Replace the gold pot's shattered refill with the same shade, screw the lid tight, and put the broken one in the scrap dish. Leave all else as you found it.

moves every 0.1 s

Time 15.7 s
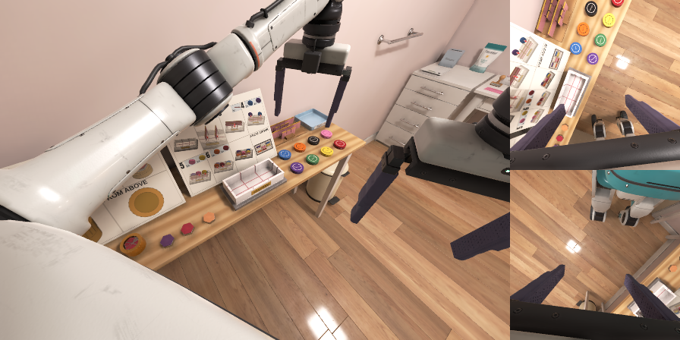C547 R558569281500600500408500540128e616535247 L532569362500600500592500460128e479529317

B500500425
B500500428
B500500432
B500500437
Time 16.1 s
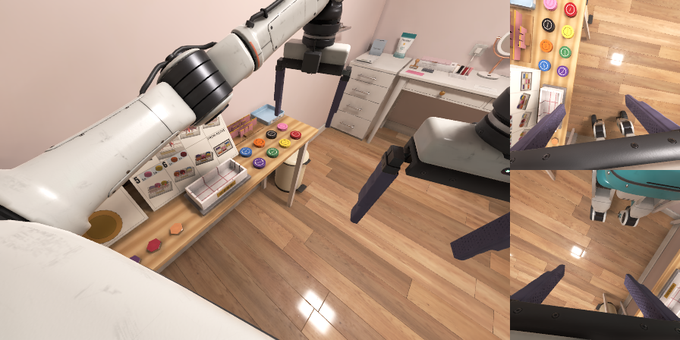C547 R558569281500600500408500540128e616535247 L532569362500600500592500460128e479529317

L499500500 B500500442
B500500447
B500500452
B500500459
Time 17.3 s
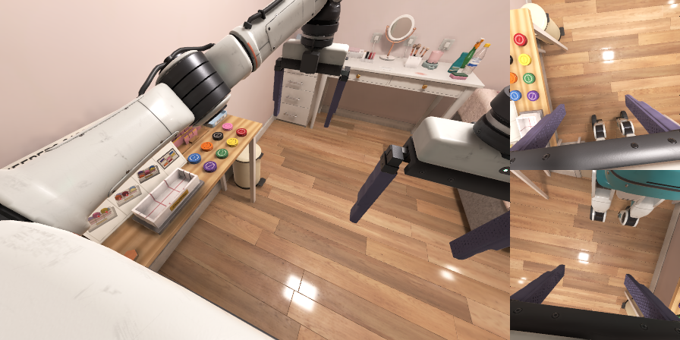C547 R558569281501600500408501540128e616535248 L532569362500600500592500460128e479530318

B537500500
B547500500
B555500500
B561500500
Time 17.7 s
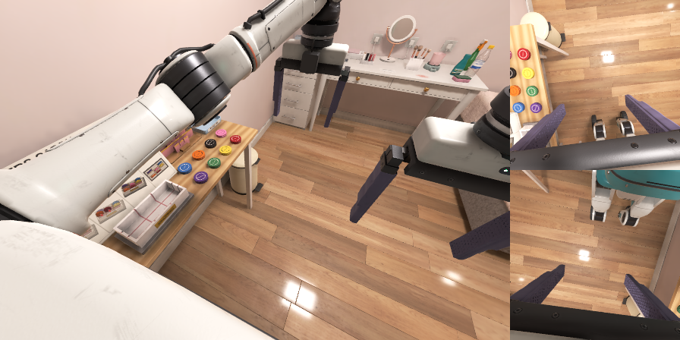C547 R558569281501600500408501540128e616535247 L532569362500600500592500460128e478530318

B563500501
B562500501
B559500500
B554500500
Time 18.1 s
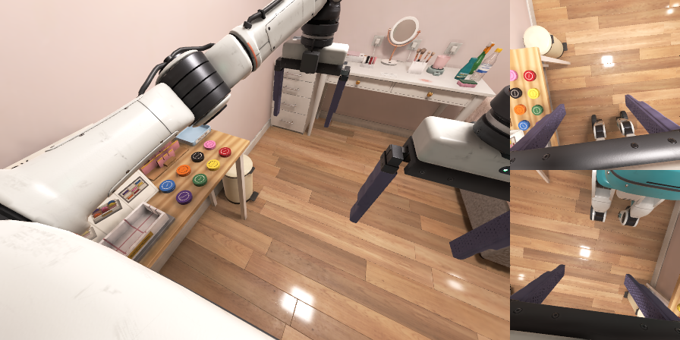C547 R558569281501600500408501540128e616534247 L532569362500600500592500460128e478530318

B545500500
B535500500
B523500500
B510500501
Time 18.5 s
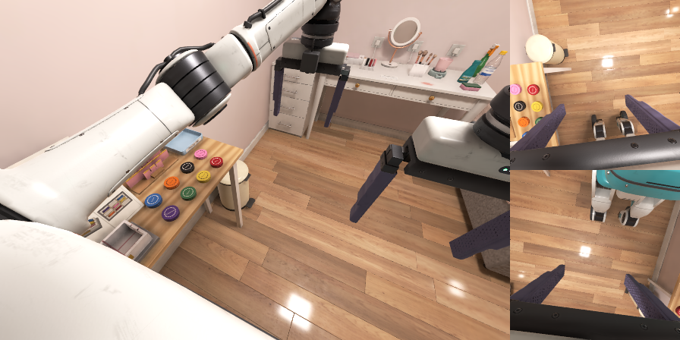C547 R558569281500600500408501540128e616534248 L532569362500600500592500460128e479530318

B502500503
B499500507
B499500513
B500500520
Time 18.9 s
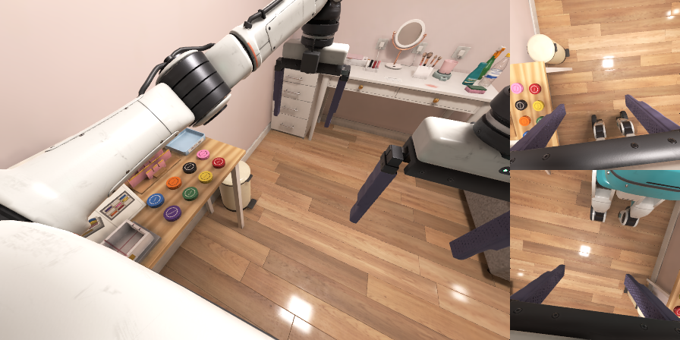C547 R558569281501600500408501540128e616535247 L532569362500600500592500460128e478530318

L499500501 B501500527
L499500501 B501500533
B501500539
L499500500 B500500544
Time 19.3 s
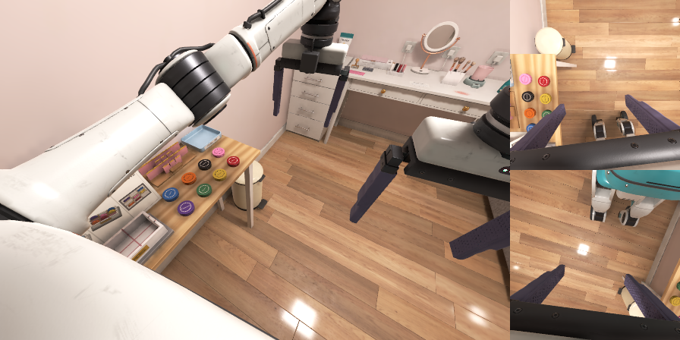C547 R558569281501600500408501540128e616535247 L532569362500600500592500460128e478530318

B500500549
R499500500 B500500554
B500500559
B500500564
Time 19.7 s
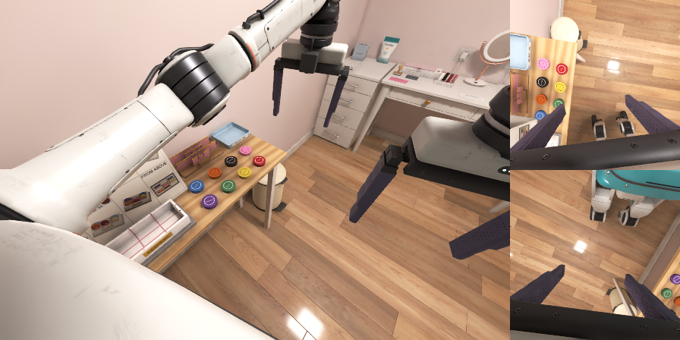C547 R558569281501600500408501540128e616535247 L531569362500600500592500460128e478530318

L499500500 B500500568
B500500571
R500500501 B500500574
B500500577
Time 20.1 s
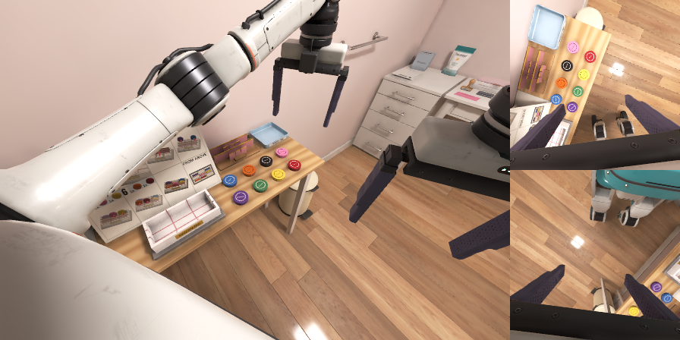C547 R558569281501600500408501540128e616535248 L531569362500600500592500460128e478530318

B500500580
B500500582
B500500583
B500500584
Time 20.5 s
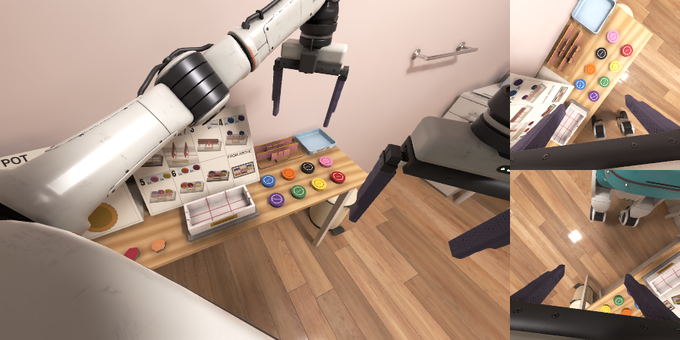C547 R558569281501600500408501540128e616535248 L531569362500600500592500460128e478530318

B500500585
L499500500 B500500585
B500500584
B500500583
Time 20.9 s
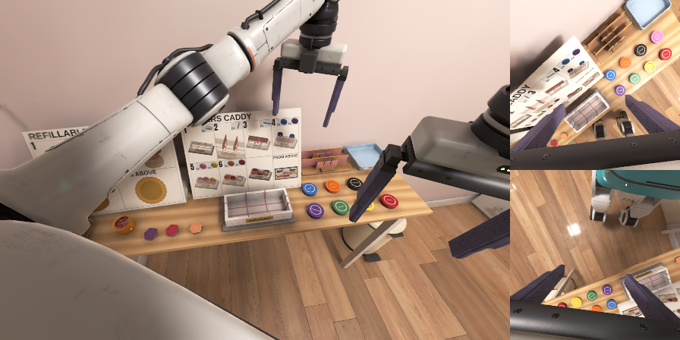C547 R558569281501600500408501540128e616535248 L531569362500600500592500460128e478530318

B500500582
B500500580
B500500578
B500500575
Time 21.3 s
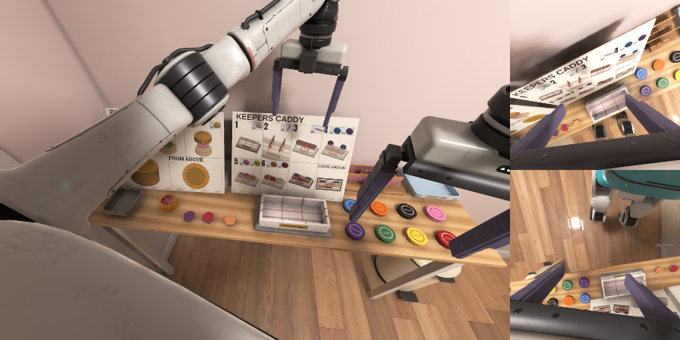C547 R558569281501600500408501540128e616535248 L531569362500600500592500460128e477530318

B500500572
B500500568
L501500500 B500500564
B500500560
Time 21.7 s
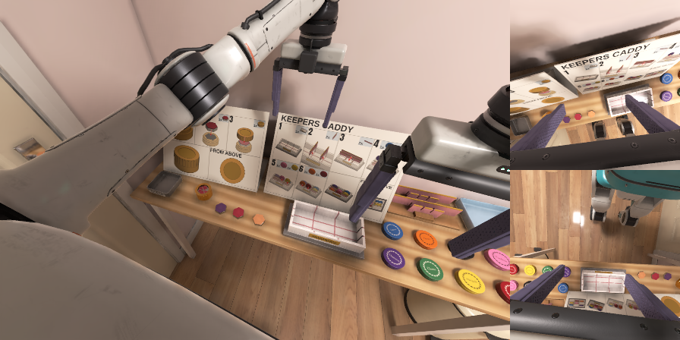C547 R558569281501600500408501540128e616535248 L531569362500600500592500460128e478530318

B500500556
B500500551
R500500499 L500500499 B500500545
B500500539
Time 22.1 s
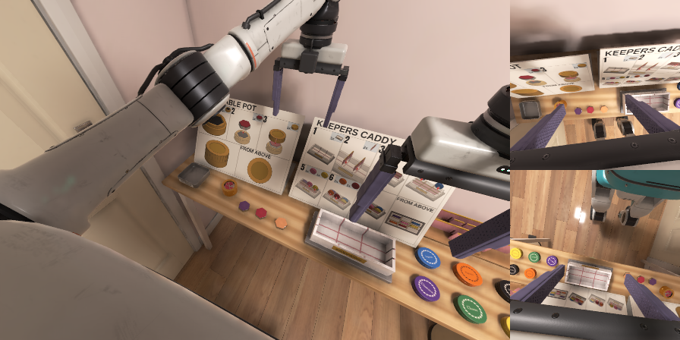C547 R558569281501600500408501540128e616535247 L531569362500600500592500460128e478530318

L501500499 B500500533
B500500528
B500500522
B500500515
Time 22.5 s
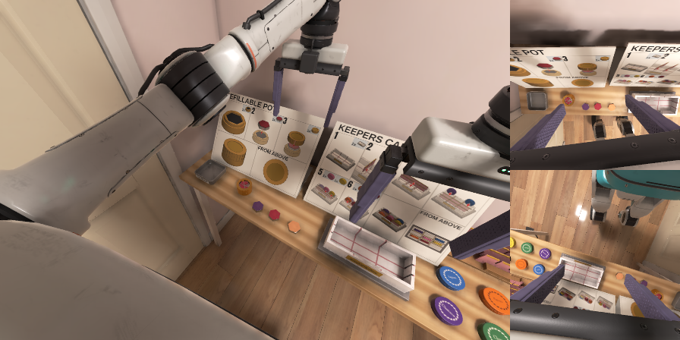C547 R558569281501600500408501540128e616535247 L532569362500600500592500460128e478530318

R501500499 L501500500 B500500509
hold
hold
R493504501500500504462e502499497 L498504500500505500500
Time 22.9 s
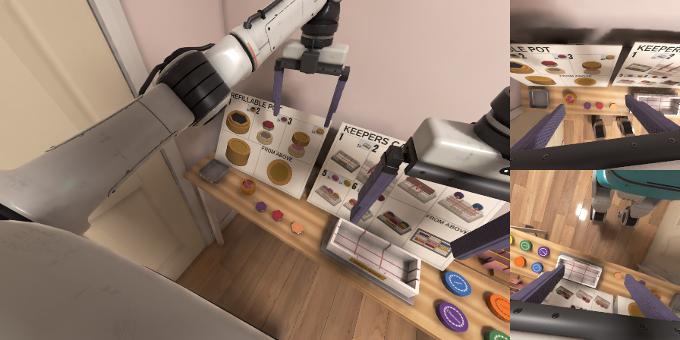C547 R558569281501600500408501540128e616535247 L532569362500600500592500460128e478530318

R483508502499500508500e505497494 L495508500500513500460
R470513503498501515500e505499493 L490515500500523500460
R459517504497502521500e504511495 L486520500500531500460e475516510
R453518505496503524500 L484524500500537500500e468510512
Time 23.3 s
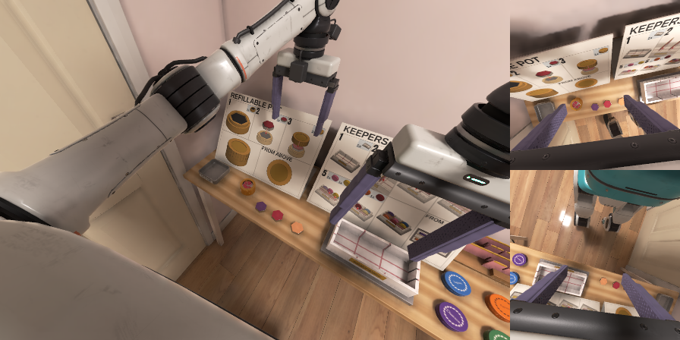C547 R546575282480598497410483541104e618536245 L528575362500600501574500433111e472536321

R452515505496504526500 L483526500499539500469e468507510
R452511505497505526500 L483526499499540500500e473509508
R455507506497506526500e497542493 L484526499499540500500
R458502507496508526500 L484526499500540500500
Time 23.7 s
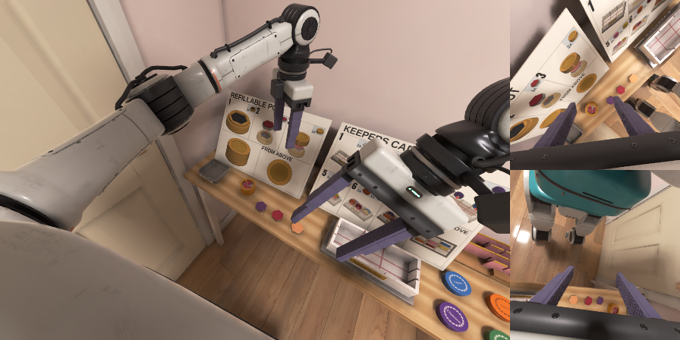C547 R525580284445584494425454549090e617551244 L521586362500600500523500403080e459540324

R461500509495509526500 L483526500500540500500
R466497511495510525500 L483526500500540500500
R470495512495511524500 L483525500500540500500
R475494514495512523500 L483526500500541500500
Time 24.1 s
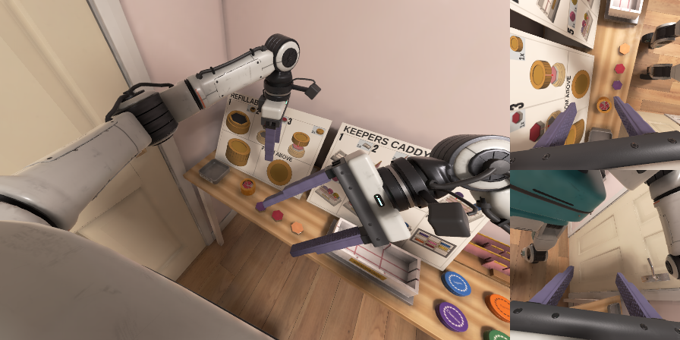C547 R510579289418557499455436562090e615566239 L513598362500600500463500407080e450547325

R480494516495513523500 L483526500500541500500
R485494518495514522500 L483526500500540500500
R490495519494515521500 L483525499500540500500
R495496521493516520500 L483526499500540500500
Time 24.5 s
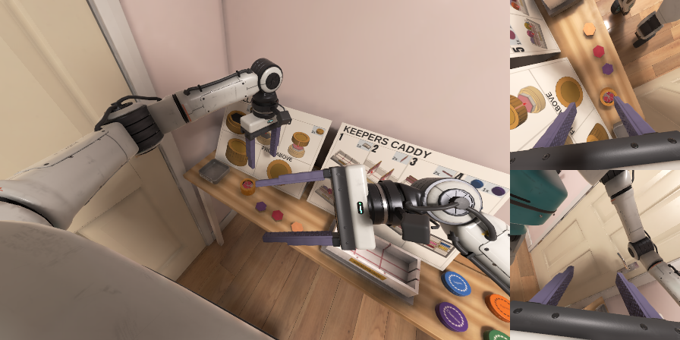C547 R503576296405528514491433573090e611579230 L506609362500600500416500445080e441552324

R500499522493516519500 L484526500500541500500e483506498
R506502522493517519500 L484526500500541500500e484504498
R510505522492518518500 L483525500500540500500
R515509522492519517500 L484524500500538500500
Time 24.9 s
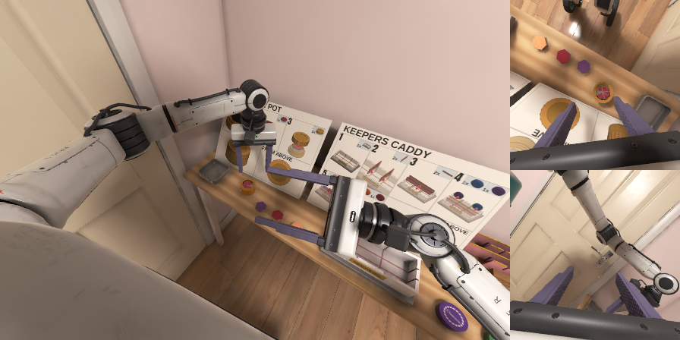C547 R505577306407504536528444578090e607590219 L499621361500600500400500503080e434555323

R518513522491519516500 L485523500500535500500
R523517520491520515500 L489517499500527500500
R527521517491520514500 L493510500500517500500
R530527513490521513500 L497505500500508500500
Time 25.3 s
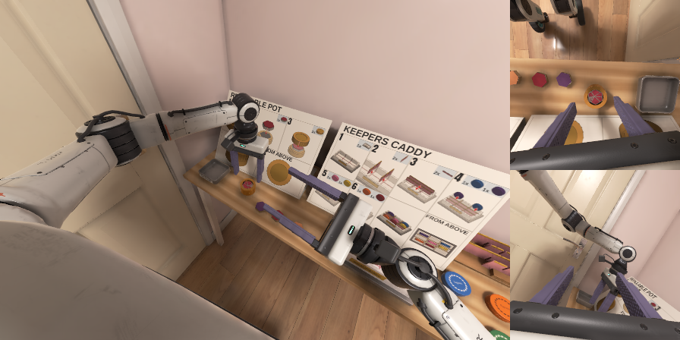C547 R514584314422491562561465571090e600598205 L494628361500600500410500543080e430557322

R533532511489521512500
R535535506489521511500
R536538502489521509500
R534538498489520508500
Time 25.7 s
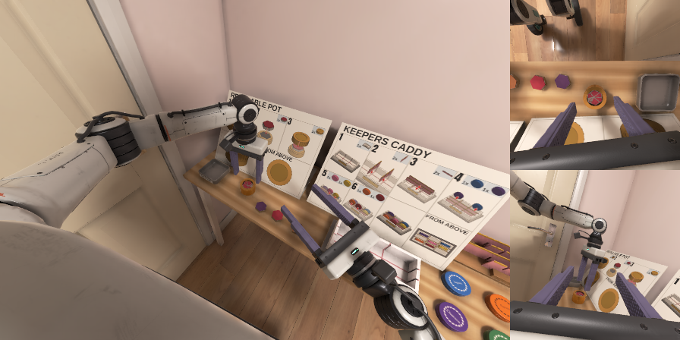C547 R529599317447493584585488552090e590604190 L494629361500600500411500545080e429557322

R532536495490518507500
R524528495493513505500
R515518496495508503500
R507508499497504501500
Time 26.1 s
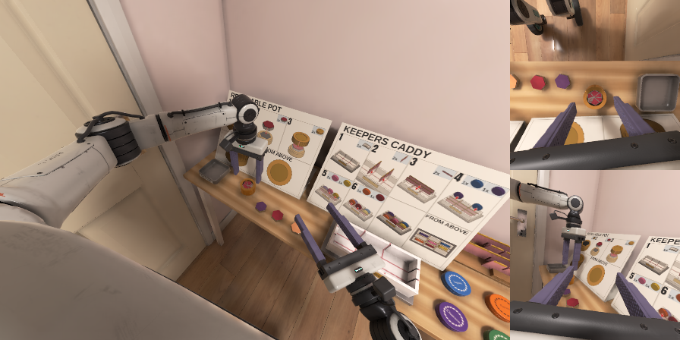C547 R540611316465499594594500535090e581606180 L494629361500600500410500544080e430557322

R502503500499502500500
hold
hold
L500504500
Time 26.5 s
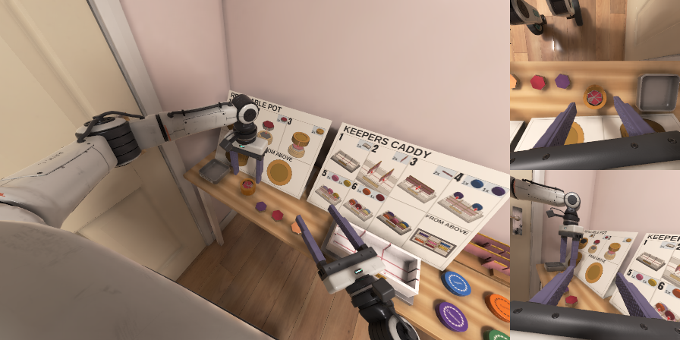C547 R541612316467500594594500533090e581606179 L494629361500600500410500544080e430557322

L500510500500500500496
L500518500
L500523500
L500524500500500500506
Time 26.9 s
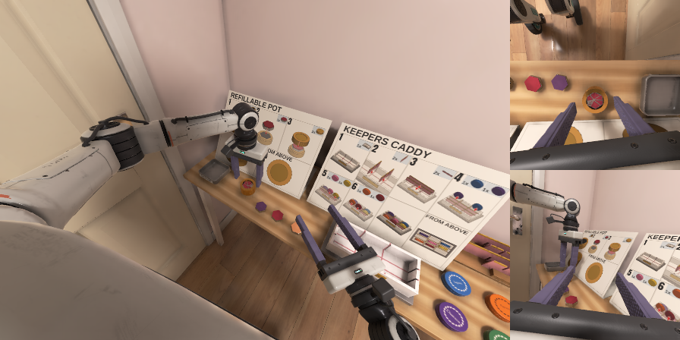C547 R541612316467500594594500533090e581606179 L494636361500600500410500544076e431560321

L500520500
L500513500
L501506500
hold
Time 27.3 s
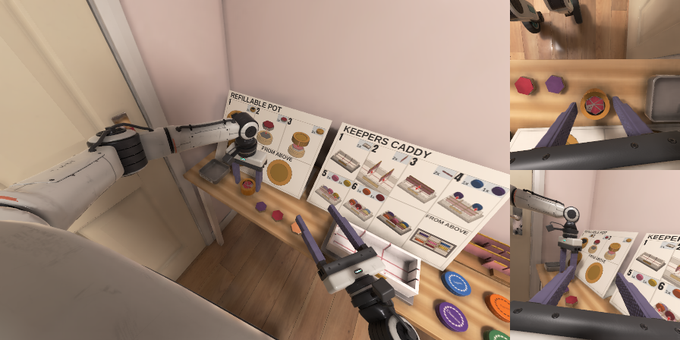C547 R541612316467500594594500533090e581606179 L494642361500600500410500544076e432563320

hold
L499500500500500500469
hold
L500500500
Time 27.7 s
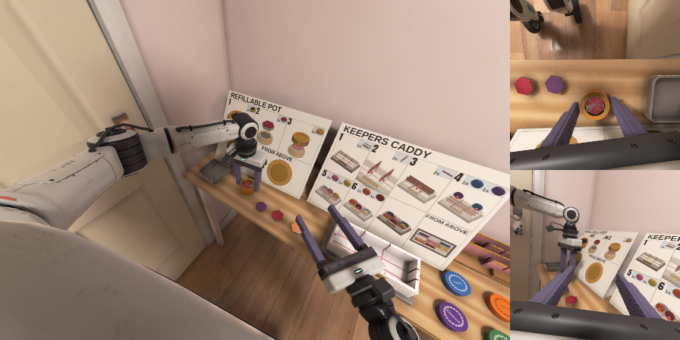C547 R541612316467500594594500533090e581606179 L494642361500600500410500544060e432563320

hold
hold
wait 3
L500494500
L501487499
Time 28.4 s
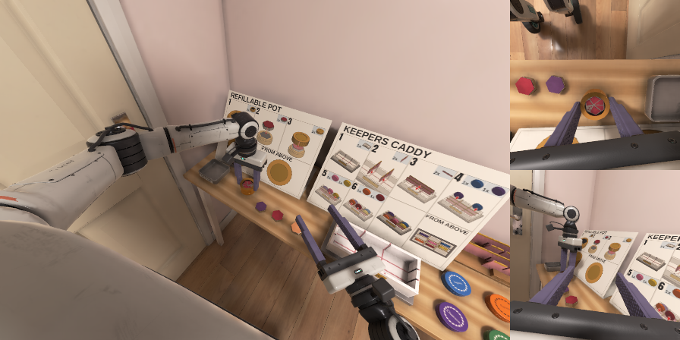C547 R541612316467500594594500533090e581606179 L494640361500600500410500544059e431563320

L504478496
L510472491500501500500
L520472483500502500500
L529477474e514491505
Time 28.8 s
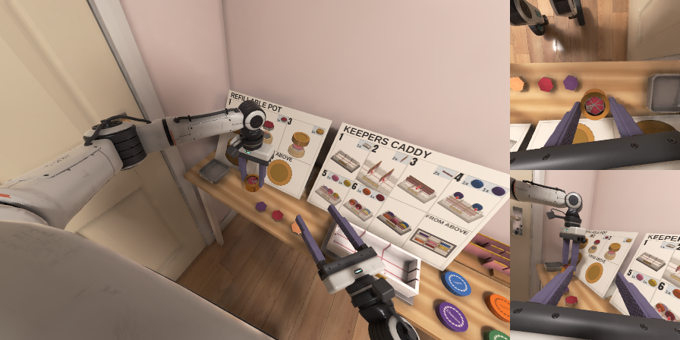C547 R541612316467500594594500533090e581606179 L500629356500600500411500546059e432559322

L535480468500502501500
L537481466
R499501502 L539481465499501500500
R498502505 L539481465
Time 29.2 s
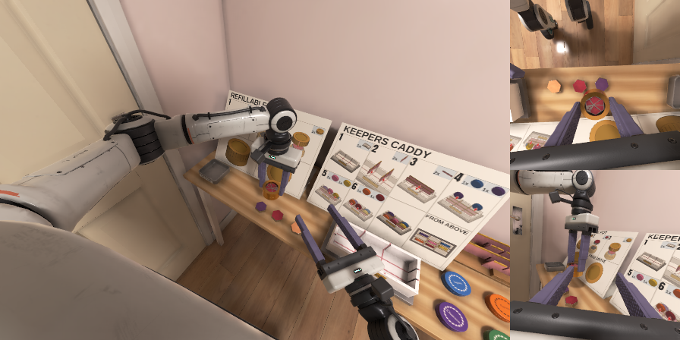C547 R540612316467500594594500533090e581606180 L516621341499600500412499547059e442557323

R497504510 L539481465
R496506514 L538482465
R495507516 L537482467500498499500
R495507515 L534483470
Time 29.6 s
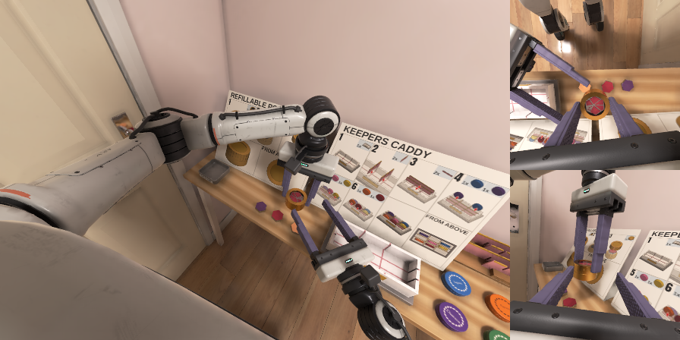C547 R538615322467500594594500533090e578608185 L533613326500600500411500546059e456555323

R496505511 L525488477500498500500
R497503507 L516493485
R498502504 L508496493
hold
